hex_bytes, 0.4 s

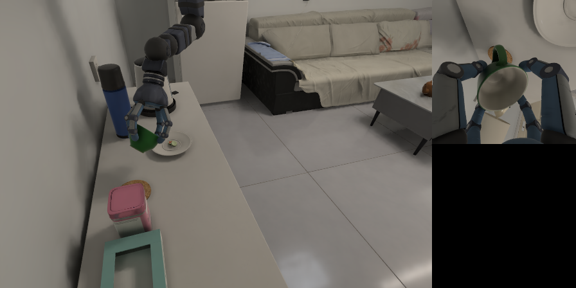R -197 391 533, -12 79 -60, 95 -9 -31, 79, tips 0 -50 146, 47 -1 146, 0 44 146, -48 -1 146. Base. Camera 522, 1 61 79, 100 -1 0

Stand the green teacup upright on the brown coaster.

6FC7F989881B8D5BAA926800800800800800800800800800800800800800800800
